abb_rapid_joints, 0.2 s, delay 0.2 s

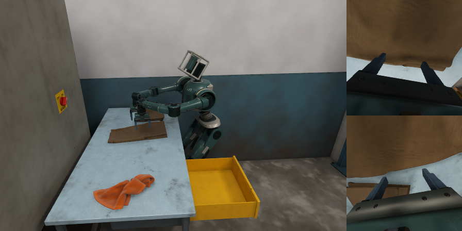R joints 78 16 -70 71 -109 103 -46, 549 -89 890, 1 -6 -100, 99 11 0, 93. L joints 90 23 -90 77 90 -89 -44, 537 101 888, 0 0 -100, -99 14 0, 95. Torso joints 326. Base. Camera 766 1669 1686, -27 -87 -41, -95 30 -1
T_ROB_R: MoveAbsJ [78.1,15.9,-70.4,70.9,-109.0,103.5,-45.5], vmax, fine, tool0;
T_ROB_R: g_MoveTo 93.2;
T_ROB_L: MoveAbsJ [89.7,22.8,-90.3,76.5,89.9,-89.5,-44.4], vmax, fine, tool0;
T_ROB_L: g_MoveTo 94.8;
Set_torso [325.7];
Set_base [0.0,0.0,0.0];

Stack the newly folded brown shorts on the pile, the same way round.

T_ROB_R: MoveAbsJ [76.7,18.1,-72.9,78.7,-105.0,100.3,-25.3], vmax, fine, tool0;
T_ROB_L: MoveAbsJ [88.4,23.1,-90.8,74.4,89.3,-88.2,-47.8], vmax, fine, tool0;
Set_base [0.1,0.0,0.0];
